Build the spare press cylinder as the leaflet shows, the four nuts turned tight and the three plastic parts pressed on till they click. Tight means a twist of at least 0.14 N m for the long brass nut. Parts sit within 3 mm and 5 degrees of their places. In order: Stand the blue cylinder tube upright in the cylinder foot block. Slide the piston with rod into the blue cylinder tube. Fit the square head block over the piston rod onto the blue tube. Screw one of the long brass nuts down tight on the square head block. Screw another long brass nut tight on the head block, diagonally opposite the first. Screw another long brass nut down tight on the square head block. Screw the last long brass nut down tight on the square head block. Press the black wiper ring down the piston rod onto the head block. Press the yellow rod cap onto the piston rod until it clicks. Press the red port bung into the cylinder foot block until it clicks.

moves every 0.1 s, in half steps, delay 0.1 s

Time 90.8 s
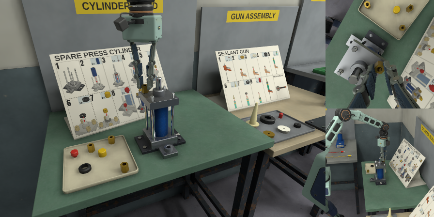C526 R486550397500600500412500547018e542446339

R500500497500612500500
R500500497500608500500
R499500499500608500500
R499500499500608500500
R499500499500608500500
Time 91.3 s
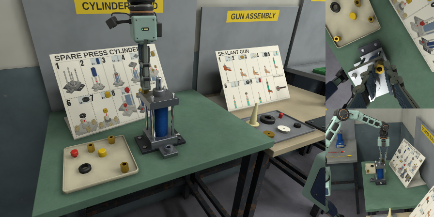C526 R486550397500600500497500600018e537448334

R499500499500608500500
R497500500500582500500
R497500500500540500500
hold
hold
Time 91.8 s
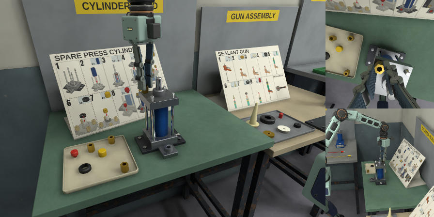C526 R486550397500600500561500579018e534450331

R499500501500498500510
R499500501500498500507
hold
hold
R500498500500498500500
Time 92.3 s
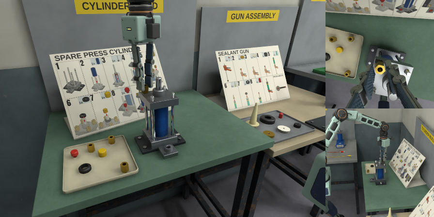C526 R486550397500600500561500579025e534450331

R500486500500488500500
R500476500500472500500
R501482499500438500500
R501494499500406500500
R501500501500392500500
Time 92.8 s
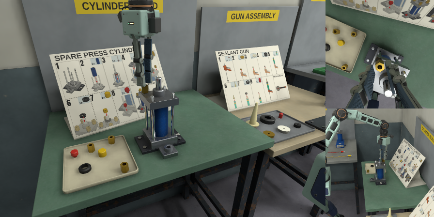C526 R486547397500600500530500595025e537447333

R500500500500390500500e514492517
R500500500500390500500
R500500500500390500500
R500500500500390500500
R500500500499392499500
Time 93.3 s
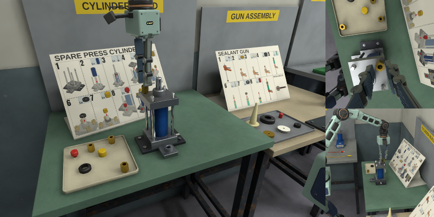C526 R486547397500600500432500573025e542445338

R500500500499392499500
R500500500500390500500
R500500500500388500500
R500500500500392500500
R500500500499392501500
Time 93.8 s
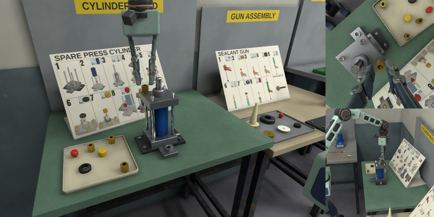C526 R486547397501600501402501478025e547443343

R500500500500390500500
R500500500500392500500
R500500500499392499500
R501500501500390500500
R500500500500390500500
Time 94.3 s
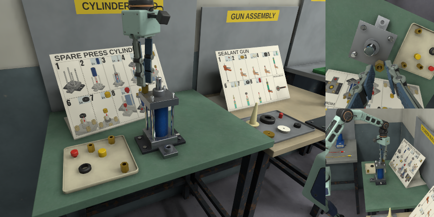C526 R486547397500600500470500405025e552443349

R500500500500390500500
R500500500500392500500
R500500500500390500500e512502516
R500500500500392500500
R499500499500390500500
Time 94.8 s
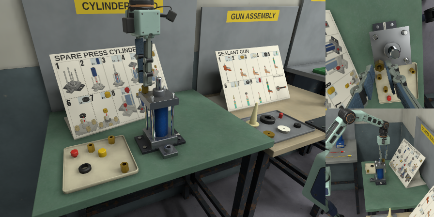C526 R486547397499600500567501426025e556443355

R500502500500396500500
R500514500500424500500
R500524500500456500500
R500518500500482500500
hold
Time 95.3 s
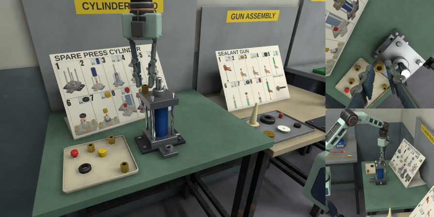C526 R486550397499600500599501487025e558446359

R501500499500500500500
R500500500500500500488
hold
hold
hold
